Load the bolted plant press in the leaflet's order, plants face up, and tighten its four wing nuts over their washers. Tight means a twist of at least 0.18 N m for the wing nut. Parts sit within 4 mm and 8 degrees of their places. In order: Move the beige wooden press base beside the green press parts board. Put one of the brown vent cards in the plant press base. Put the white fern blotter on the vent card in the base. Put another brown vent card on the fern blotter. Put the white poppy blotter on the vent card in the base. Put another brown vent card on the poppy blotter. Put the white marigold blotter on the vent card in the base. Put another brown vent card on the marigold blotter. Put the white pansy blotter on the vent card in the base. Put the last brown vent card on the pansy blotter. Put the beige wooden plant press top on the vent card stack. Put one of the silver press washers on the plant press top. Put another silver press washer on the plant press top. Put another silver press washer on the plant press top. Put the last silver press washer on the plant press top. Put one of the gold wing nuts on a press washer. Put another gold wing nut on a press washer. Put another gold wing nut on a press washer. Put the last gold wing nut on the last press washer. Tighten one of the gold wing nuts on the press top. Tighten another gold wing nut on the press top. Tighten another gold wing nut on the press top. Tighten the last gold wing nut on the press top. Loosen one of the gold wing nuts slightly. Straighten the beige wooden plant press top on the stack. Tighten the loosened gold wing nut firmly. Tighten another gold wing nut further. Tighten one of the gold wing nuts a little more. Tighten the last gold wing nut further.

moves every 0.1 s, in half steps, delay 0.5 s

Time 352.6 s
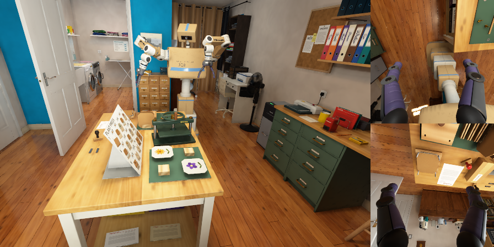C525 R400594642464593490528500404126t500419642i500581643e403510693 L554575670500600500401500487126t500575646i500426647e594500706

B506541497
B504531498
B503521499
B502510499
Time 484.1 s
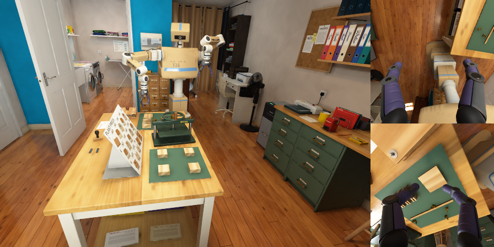C525 R414641644503600496550502587047t500466646i500529647e371545673 L548575676500600500406500466126t500575646i500426647e579499720

R589514489499534497500i500501500
R591514490499534497500
R590516491499532497500
R586518490497530497500
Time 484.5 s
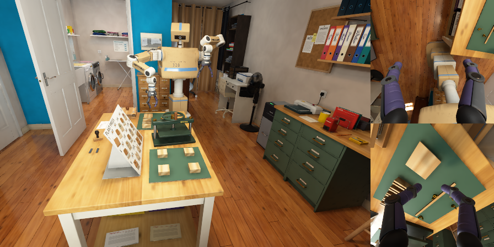C525 R432643642504600494570502571041t500470646i500527647e384549664 L548575676500600500406500466126t500575646i500426647e579499720

R586520490496526498500
R586522490496524498500
R577520491498520499500
R566518492499518497500
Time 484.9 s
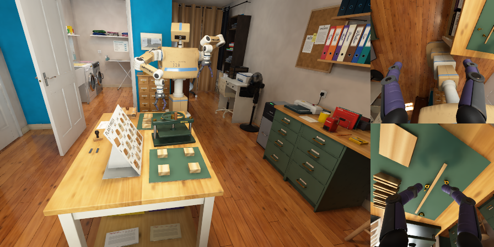C525 R450647639504600493585501552040t500471646i500528646e400552658 L548575676500600500406500466126t500575646i500426647e579499720

R549514496499512497500
R533510498498506499500
R518504499498504499500
R508500501498502499500
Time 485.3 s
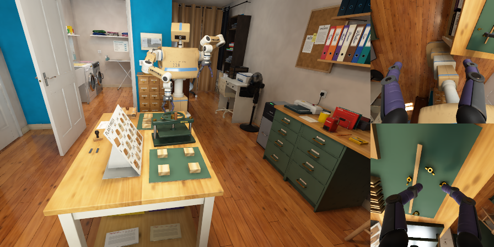C525 R470652636503600491594500534040t500471646i500528646e422559657 L548575676500600500406500466126t500575646i500426647e579499720

hold
hold
hold
hold
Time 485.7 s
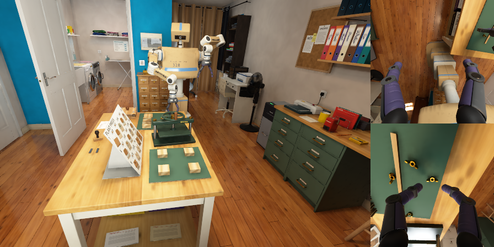C525 R477655635503600491596500529040t500471646i500528646e430561658 L548575676500600500406500466126t500575646i500426647e579499720

hold
R497498503
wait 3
R495506502500496500500
R493516501499494502500
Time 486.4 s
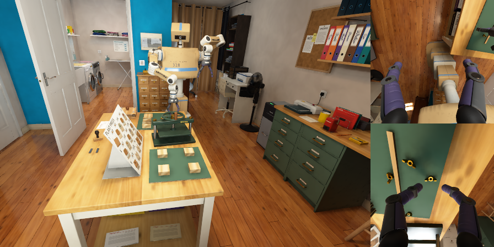C525 R478655635503599490596499528040t500471646i500528646e431561658 L548575676500600500406500466126t500575646i500426647e579499720

R492524503499494502500
R497528503500496500500t500506500i500494500
R497524503t500502500i500498500
R498518504t500506498i500492498
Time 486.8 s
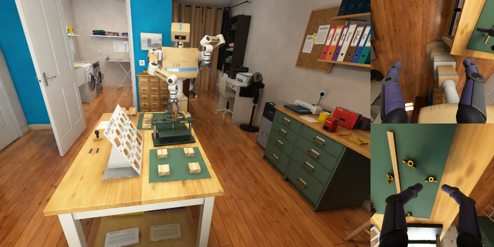C525 R478656635503599490596499528040t500471646i500528646e430561658 L548575676500600500406500466126t500575646i500426647e579499720

Rt500505500i500495500
R499500502
Rt500500501i500499500
Rt500505498i500491497
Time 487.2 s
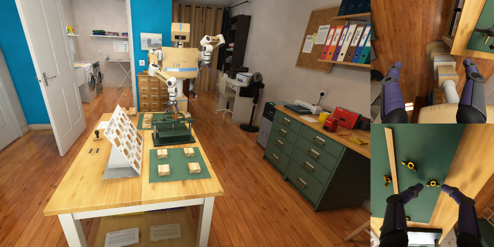C525 R476662635503600491595500532033t500475646i500525646e431565659 L548575676500600500406500466126t500575646i500426647e579499720

Rt500510496i500483494
R499496502t500511495i500482493
R495486502t500513496i500481494
R484472502t500508498
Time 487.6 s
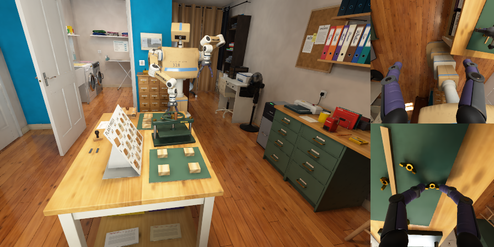C525 R476663635503600491595500532028t500478646i500522647e431565660 L548575676500600500406500466126t500575646i500426647e579499720

R452458500t500505499i500494499e450470484
R438458498t500492504i500513506
R460476499t500492504
R487492501
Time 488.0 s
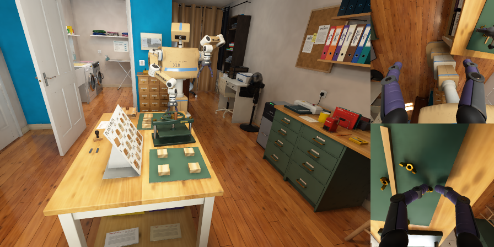C525 R476663635503599490595500532001t500488642i500506641e431565660 L548575676500600500406500466126t500575646i500426647e579499720

hold
R501496503
hold
Rt500497500i500503500
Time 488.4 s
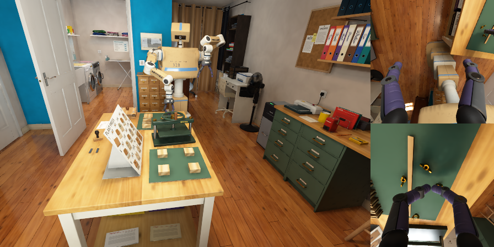C525 R467656634504599490595500532011t500484645i500512645e421560657 L548575676500600500406500466126t500575646i500426647e579499720

R504496502500488500500t500489500i500511500
R512494498500470500500
R519490495500448500500
R523486490500434500500
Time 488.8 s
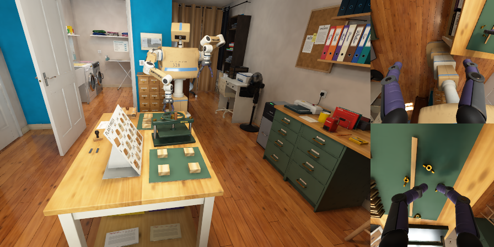C525 R467656634503599490595500532018t500483646i500517646e421560657 L548575676500600500406500466126t500575646i500426647e579499720

R523488490498430499500
R523490492498434499500
R517498496500448500500
R512506496500462500500
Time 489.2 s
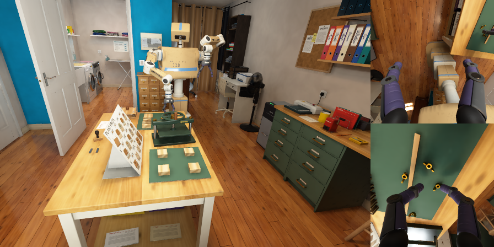C525 R469655633505600492587500550038t500472646i500527646e422559657 L548575676500600500406500466126t500575646i500426647e579499720

R504508500500480500500
R501504503500490500500
hold
hold
